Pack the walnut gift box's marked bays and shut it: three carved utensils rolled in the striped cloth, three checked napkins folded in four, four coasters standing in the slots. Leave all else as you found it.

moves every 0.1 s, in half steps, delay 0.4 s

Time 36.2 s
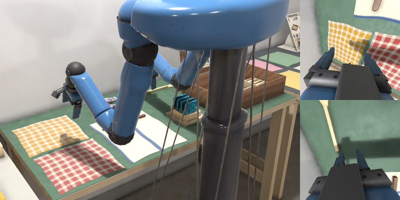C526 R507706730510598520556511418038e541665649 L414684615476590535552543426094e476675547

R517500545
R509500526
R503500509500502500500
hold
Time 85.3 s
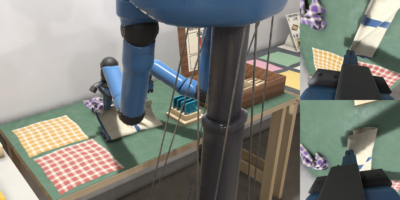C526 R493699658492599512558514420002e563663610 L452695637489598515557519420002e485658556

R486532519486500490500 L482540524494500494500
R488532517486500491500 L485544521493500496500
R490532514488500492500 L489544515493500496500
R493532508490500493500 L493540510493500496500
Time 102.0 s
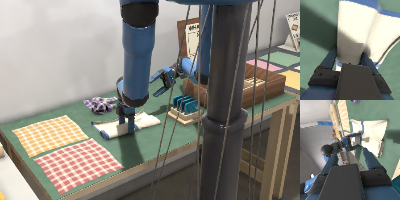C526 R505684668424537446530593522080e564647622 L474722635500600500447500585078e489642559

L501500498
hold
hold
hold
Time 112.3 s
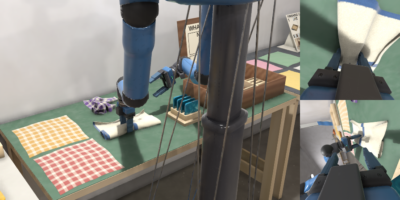C526 R505684668424537446530593522080e564647622 L474722635500600500447499585053e489642559

hold
hold
L500500500500500500496
hold
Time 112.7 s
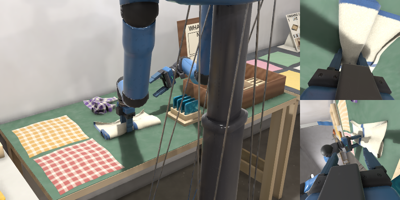C526 R505684668424537446530593522080e564647622 L474721635500600501446499584046e489642559

L500500500500500500496
hold
L500500500500500500497
hold
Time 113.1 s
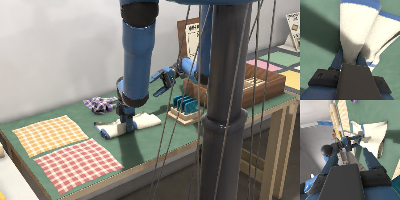C526 R505684668424537446530593522080e564647622 L474722635500600501446499584043e489642559

hold
hold
hold
hold
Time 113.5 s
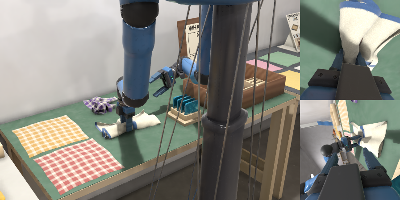C526 R505684668424537446530593522080e564647622 L474721635500600501447499584039e489642559

L498502499500500500496
hold
R500498500
L501504498
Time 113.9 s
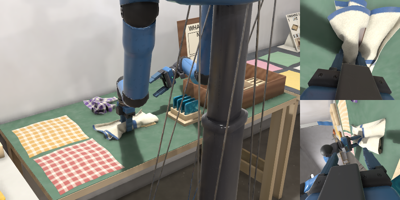C526 R505684668424537446530593522080e564647622 L475721635500600501447499585040e489642559

hold
L501506498498500499505
hold
L499508497499500502505
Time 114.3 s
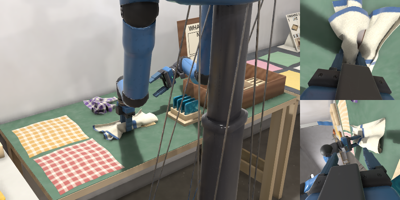C526 R505684668424537446530593522080e564647622 L474721635500600501447499585040e489642559

hold
L501510498
hold
hold
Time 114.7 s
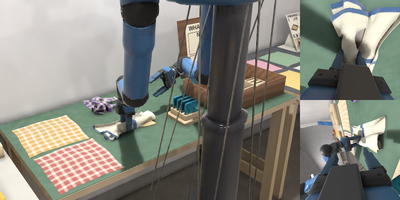C526 R505683668424537446530593522080e564647622 L474720635500600501447500585040e489642559

hold
hold
hold
hold
hold
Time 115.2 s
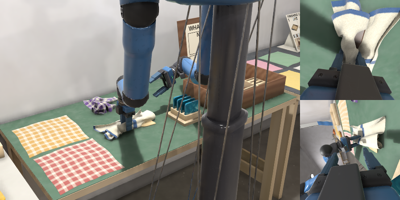C526 R505683668424537446530593522080e564647622 L474720635500600501446499584040e489642559

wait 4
L501504498498500499530
L501500498498500499540
L499500497
L499500497
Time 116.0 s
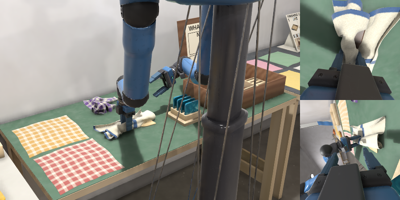C526 R505683668424537446530593522080e564647622 L474720635500600501446499584040e489642559

L500496500
L500492500
L501490498
L499486497
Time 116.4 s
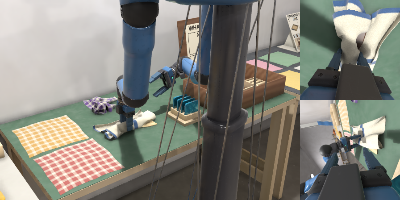C526 R505684668424537446530593522080e564647622 L474720635500600500446500584058e489642559

L497478497
L497468497
L495458496
L493454496
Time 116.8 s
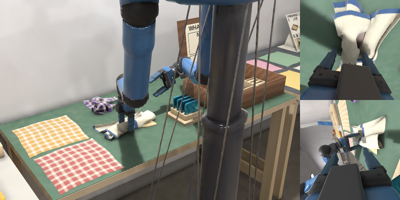C526 R505684668424537446530593522080e564647622 L474718635500600500446500584080e489642558

L495458496
L495464496
L497474497
L499484497
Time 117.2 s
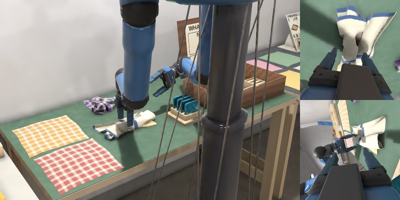C526 R505684668424537446530593522080e564647622 L473710634500600500446500584080e489643556

hold
L500498500
hold
hold
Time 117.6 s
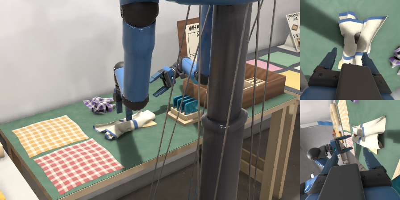C526 R505684668424537446530593522080e564647622 L472703633500600500446500584080e489643555

R498502499503498499500 L497500501
R496504499508494496496 L493502502500500500496
R494508500516490496500 L487504502500498500500
R494512500523486494494 L482504503500496500500
R492514500528484492500 L480506504500496500496
R489514501530482492494 L477508506500496500496
